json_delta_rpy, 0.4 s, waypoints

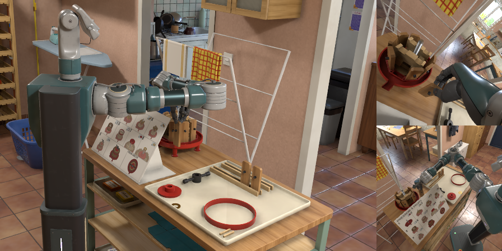R 464 -384 201, 0 0 -100, 61 -79 0, 5, tips 15 35 124, 23 55 125, 6 54 125, -10 42 56, -22 42 51. Base. Camera -1501 -371 903, 94 -3 -35, -1 -100 5

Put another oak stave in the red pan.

{"arm": {"position": {"x": 78.3, "y": 70.4, "z": 4.8}, "rotation": {"roll": 0.1, "pitch": 0.3, "yaw": -0.8}, "grip": 0.00, "thumb": {"thumb_x": 2.2, "thumb_y": 18.6, "thumb_z": -6.8}, "index": {"index_x": -1.6, "index_y": -7.7, "index_z": -2.8}, "middle": {"middle_x": -0.4, "middle_y": -8.9, "middle_z": -4.4}, "ring": {"ring_x": -0.1, "ring_y": -0.2, "ring_z": 0.3}, "little": {"little_x": 0.3, "little_y": 0.0, "little_z": -0.1}}}
